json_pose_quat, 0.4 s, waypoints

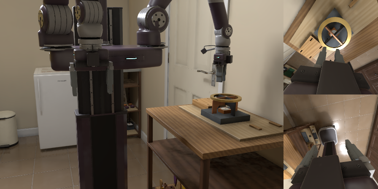R 333 -105 251, 0 0 -100, 0 -100 0, 94. L 28 554 198, 0 1 -100, 60 -80 0, 30. Base. Camera 1148 -221 426, -92 31 -23, 32 95 0
{"right": {"position": [0.333, -0.105, 0.251], "rotation": [0.001, 1.000, 0.000, -0.001], "gripper": 0.094}, "left": {"position": [0.028, 0.554, 0.198], "rotation": [0.003, -0.950, -0.313, -0.003], "gripper": 0.030}, "base": [0.000, 0.000, 0.000]}

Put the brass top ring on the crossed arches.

{"right": {"position": [0.334, -0.104, 0.251], "rotation": [0.000, 1.000, 0.000, 0.000]}, "left": {"position": [0.035, 0.463, 0.213], "rotation": [-0.001, -0.950, -0.314, 0.001], "gripper": 0.087}}
